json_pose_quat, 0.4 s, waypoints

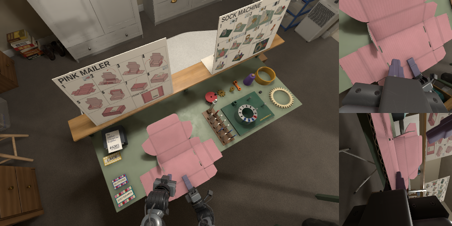R 205 -86 1, 88 46 -6, 6 3 100, 7. L 207 0 98, 39 -21 -90, -14 -98 17, 0. Base. Head 0 68. Camera 217 0 943, 37 0 -93, 0 -100 0
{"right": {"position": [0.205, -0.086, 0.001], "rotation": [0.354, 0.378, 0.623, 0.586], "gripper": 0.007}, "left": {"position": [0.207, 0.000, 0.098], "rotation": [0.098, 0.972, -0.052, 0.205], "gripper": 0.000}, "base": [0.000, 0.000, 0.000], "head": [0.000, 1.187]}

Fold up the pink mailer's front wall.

{"right": {"rotation": [0.351, 0.381, 0.625, 0.584], "gripper": 0.018}, "left": {"position": [0.201, 0.003, 0.099], "rotation": [0.101, 0.971, -0.064, 0.207]}, "head": [0.002, 1.187]}
